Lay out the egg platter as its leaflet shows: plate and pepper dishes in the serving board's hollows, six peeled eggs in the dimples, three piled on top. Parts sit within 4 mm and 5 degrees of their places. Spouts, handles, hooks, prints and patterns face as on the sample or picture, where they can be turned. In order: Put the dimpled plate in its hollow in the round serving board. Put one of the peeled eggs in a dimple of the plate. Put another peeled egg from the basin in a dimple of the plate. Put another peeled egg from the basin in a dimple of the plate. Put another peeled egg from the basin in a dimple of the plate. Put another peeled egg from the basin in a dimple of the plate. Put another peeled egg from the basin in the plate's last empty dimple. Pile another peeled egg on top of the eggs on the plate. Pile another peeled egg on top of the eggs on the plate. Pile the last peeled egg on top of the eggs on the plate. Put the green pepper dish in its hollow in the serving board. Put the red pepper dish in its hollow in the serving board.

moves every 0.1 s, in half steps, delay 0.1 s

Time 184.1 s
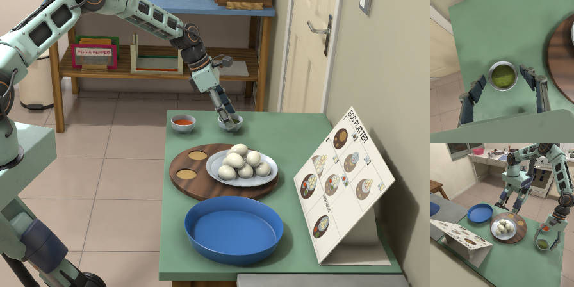C528 R522695651550587499499500400091e426595601

R500502500
hold
hold
R500500500500500500478
hold
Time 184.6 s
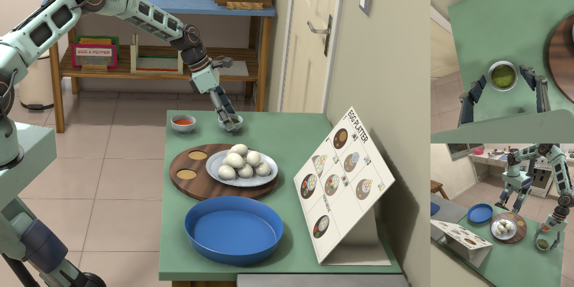C528 R522695651550587499499500400091e426596601

hold
hold
hold
hold
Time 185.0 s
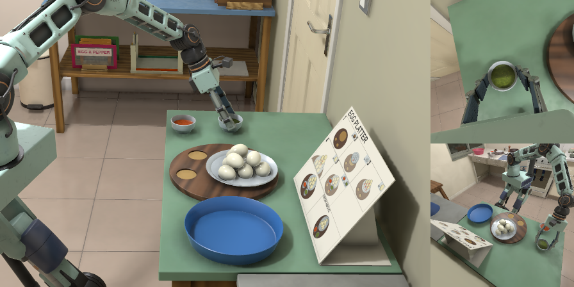C528 R522695651550587499499500400072e426596601

R500500498500500500496
hold
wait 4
R500490500
R500480498
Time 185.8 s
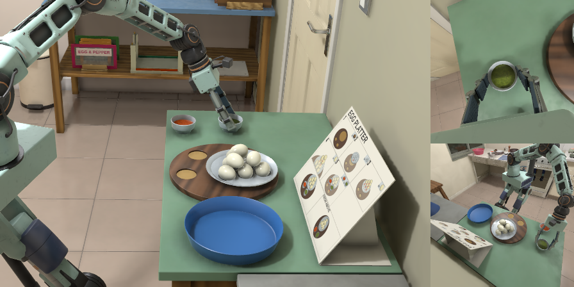C528 R522695651550587499499500400072e426596601

R495466488
R489456471
R480454447500504500500
R469464425500508502500
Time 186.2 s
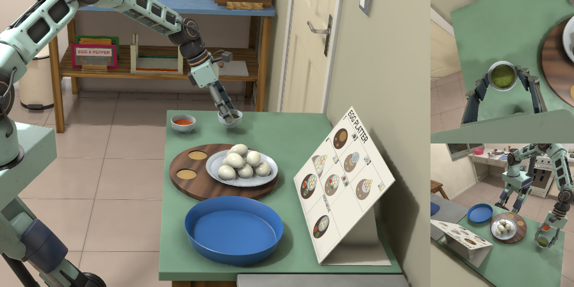C528 R521689648550586499499500400072e424589599

R462478408500518504500
R461488396500528504500
R461494396498534502500
R459496394498536502500
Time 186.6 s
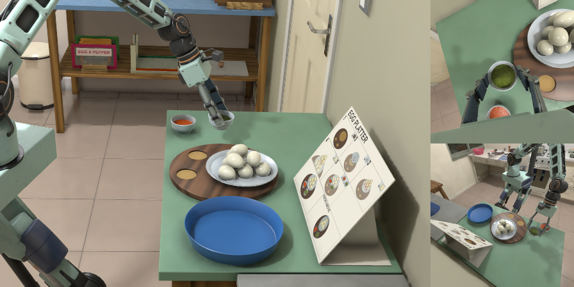C528 R513684628548587494487501401072e417575593

R459498396498536502500
R459500394498534500500e462478494
R459500396498534500500e462482496
R461498398498534498500e468484495
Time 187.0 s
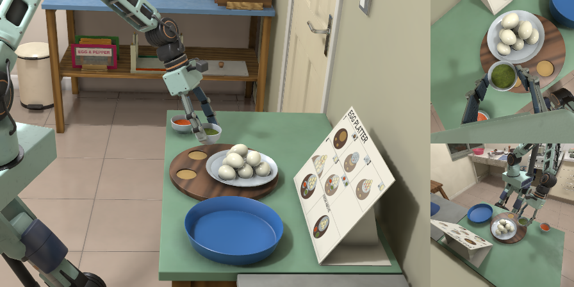C528 R504684605545588482462500408072e408568591

R464500406498530498500e474486493
R468500416498522498500
R475506435498514498500
R480512451
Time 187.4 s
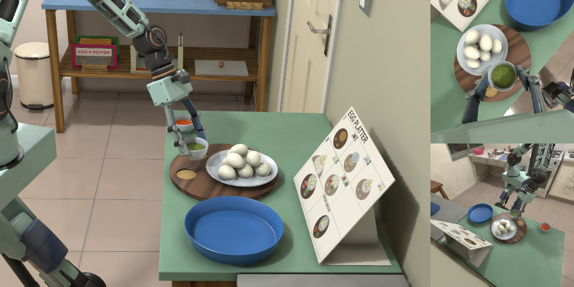C528 R495684583541587472442501418072e402564588

R489516469
R495514488
R498510498
hold
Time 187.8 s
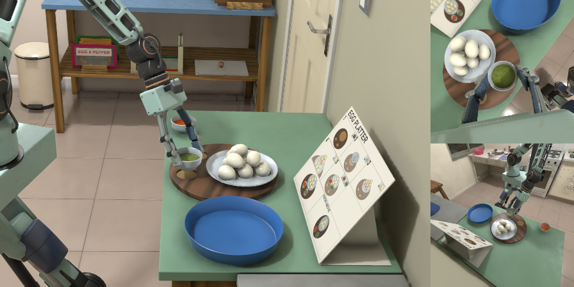C528 R492687578541586471441501419072e402564589

hold
hold
hold
R498508502
R498516504498500502500
